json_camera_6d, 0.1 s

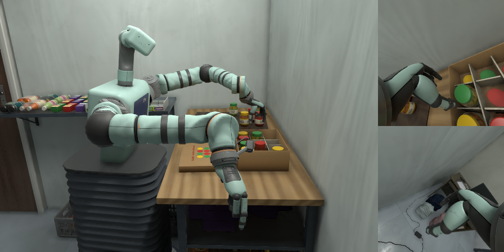R 107 202 674, 4 95 31, 16 30 -94, 38, tips 12 5 104, 13 73 105, 5 37 62. L 314 -23 1365, 5 95 30, -90 17 -39, 38, tips 13 -5 105, 12 -74 105, 5 -36 62. Base. Camera 546, -4 -95 -31
{"right": {"position": [0.107, 0.202, 0.674], "rotation": [0.987, -0.088, 0.138, 0.158, 0.305, -0.939], "gripper": 0.038, "thumb": [0.012, 0.005, 0.104], "index": [0.013, 0.073, 0.105], "middle": [0.005, 0.037, 0.062]}, "left": {"position": [0.314, -0.023, 1.365], "rotation": [0.426, 0.256, -0.868, -0.904, 0.170, -0.393], "gripper": 0.038, "thumb": [0.013, -0.005, 0.105], "index": [0.012, -0.074, 0.105], "middle": [0.005, -0.036, 0.062]}, "base": [0.000, 0.000, 0.000]}

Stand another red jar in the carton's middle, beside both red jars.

{"right": {"position": [0.107, 0.202, 0.674], "rotation": [0.987, -0.087, 0.138, 0.158, 0.303, -0.940], "gripper": 0.038, "thumb": [0.012, 0.005, 0.104], "index": [0.013, 0.073, 0.105], "middle": [0.005, 0.037, 0.062]}, "left": {"position": [0.321, -0.039, 1.412], "rotation": [0.427, 0.259, -0.866, -0.903, 0.169, -0.395], "gripper": 0.038, "thumb": [0.013, -0.005, 0.105], "index": [0.012, -0.074, 0.105], "middle": [0.005, -0.036, 0.062]}, "base": [0.000, 0.000, -0.001]}
